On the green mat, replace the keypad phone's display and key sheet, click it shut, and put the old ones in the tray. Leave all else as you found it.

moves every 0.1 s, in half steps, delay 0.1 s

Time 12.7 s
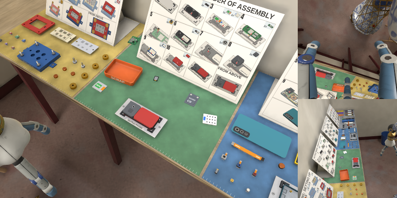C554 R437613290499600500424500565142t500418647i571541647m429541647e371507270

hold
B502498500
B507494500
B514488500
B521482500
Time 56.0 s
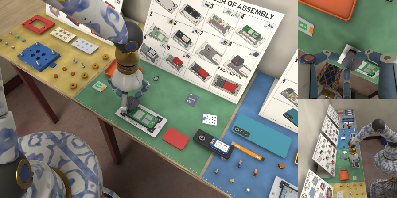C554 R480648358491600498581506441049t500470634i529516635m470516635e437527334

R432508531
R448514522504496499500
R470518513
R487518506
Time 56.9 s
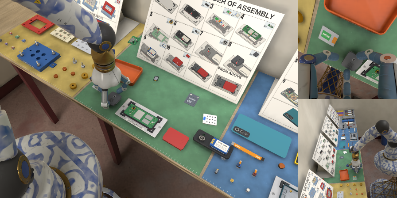C554 R466652365493600502583507444049t500470634i529516635m470516635e428527333

hold
R501502498
R500508500
R500516500
R500520500500502500500
R500518500
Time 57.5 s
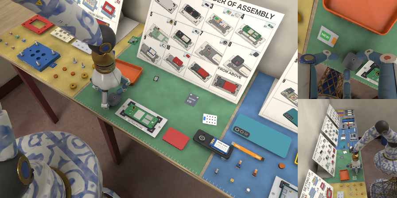C554 R466654365493600502583507444049t500470634i529516635m470516635e429528334

hold
hold
Rt500499501i498500501m503500500
R500502500t500496503i501502503m500502502
R500500500t500495503i502503504m499503503
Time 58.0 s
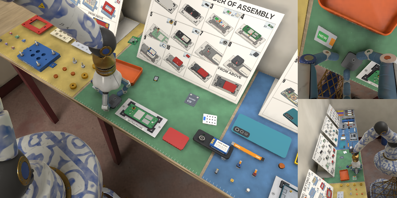C554 R466656365493600502582507443049t500469634i529515634m470515635e429529335

R500498500t500495503i503503504m498503503
Rt500497502i504504504m498503503
Rm498503502
Ri505504504m499501501
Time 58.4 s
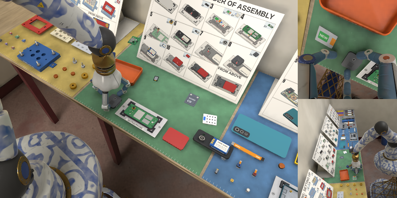C554 R466655365493600502582507443055t500464638i529516636m468518638e429529335

Ri505505504
Ri506505504m500499500
Ri506506503
Ri506506503
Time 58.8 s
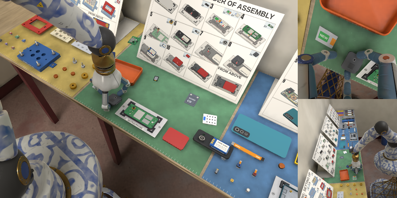C554 R466655365493600502582507443058t500463638i532518639m467519639e429529335

Ri500500499
Ri499499499
hold
Ri498499499
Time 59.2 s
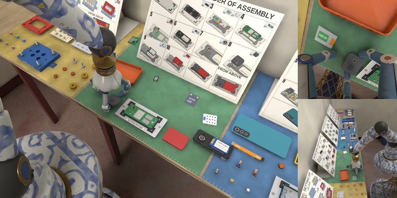C554 R466656365493600502582507443059t500463638i533520639m467518639e429529335

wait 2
R500492500
R501482498i500499500
R511472493499500502500
R524466487
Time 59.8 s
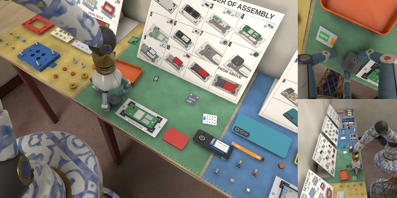C554 R466654364493600502582507443058t500463638i532519638m468518639e429528334

R548472477499500504500
R569484467495500507500
R587492458495500509500e555510513
R594494455497500509500e562514515
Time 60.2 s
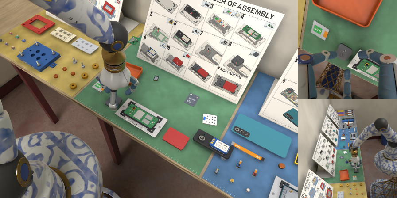C554 R475649360490599501582509443058t500463638i532518638m468518639e435526332

R596494451497502508500
R598494450497502509500
R598494452495500509500
R598494452495500509500
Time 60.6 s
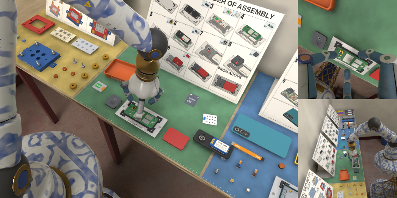C554 R495647350483599499581513442058t500463638i532518638m468518639e450529334

R596494451497500508500
R596494451497502508500
R598494452497502508500e577540499
R598494452497500509500
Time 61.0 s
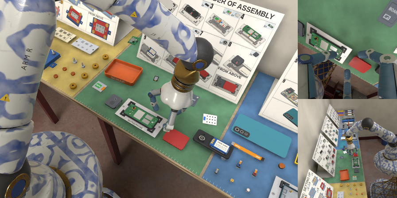C554 R518646338476597496579518442058t500463638i532518638m468518639e470537334

R595494453497500509500
R593494452495500507500
R580500458496502505500
R564506467499502504500
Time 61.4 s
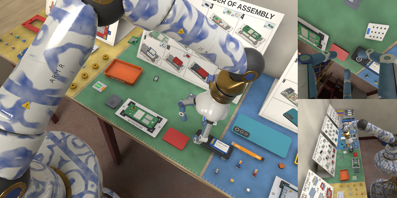C554 R535644329470595494578521441058t500463638i532518638m468518639e484545332

R541514480499500502500
R519518490
R505514498500500500500
hold
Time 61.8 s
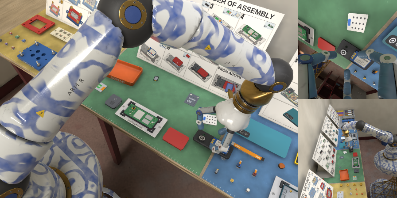C554 R545647324467594493577522441058t500463638i532518638m468518639e493552328

hold
hold
R499506502499500502500
R501514503497500503500
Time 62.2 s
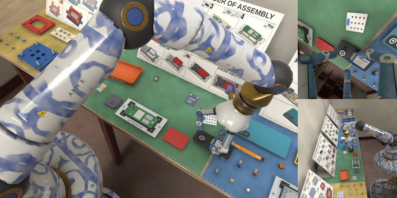C554 R545648324467594493577523440058t500463638i532518638m468518639e493553328

R501520503497500503500
R499522502497500503500
R499520502
R500516500t500502498i497499497m503499497
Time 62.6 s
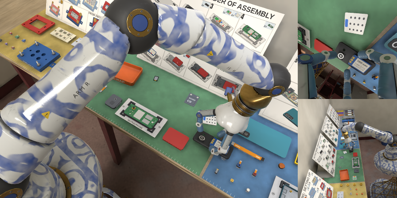C554 R545651324465593491577523440058t500463638i532518638m468518639e495556329

R500510500t500505494i495498494m507496493
R500508500m504498494
Ri500501500m500501500
Rt500501499i500501502
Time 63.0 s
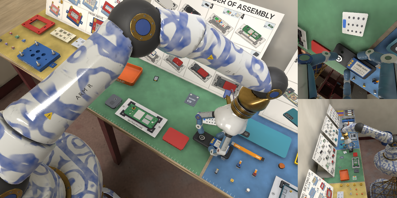C554 R545654324465593491576523440052t500468633i531517634m470516634e495558329

hold
Rt500502500i500500501
Rt500503500
hold
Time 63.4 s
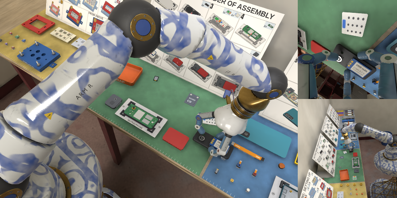C554 R545654324465593491577523440052t500469632i531518636m469517636e495558329

hold
hold
hold
hold
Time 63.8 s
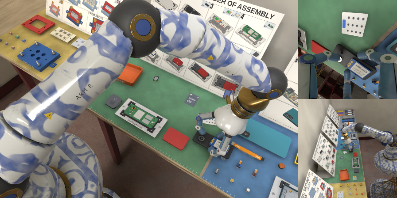C554 R545654324465593491577523440051t500471632i531518636m469517636e495558329

Rt500498501
Ri496498499m504498499
Rt500500501i493496498m507496498
Rt500502500i491495497m509496497
hold
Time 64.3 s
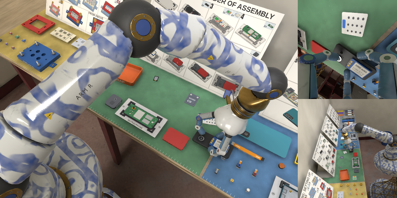C554 R545654324465593491577523440049t500470633i530516636m470516636e495558329

Rt500502499m508497497
hold
Ri493499498
hold
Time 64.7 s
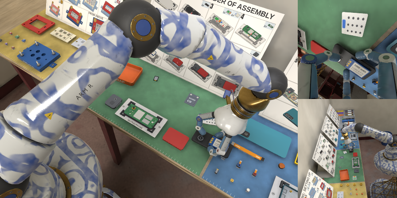C554 R545654324465593491577523440046t500472632i529513635m469515636e495558329

hold
R500494500
R500488500
R499476502
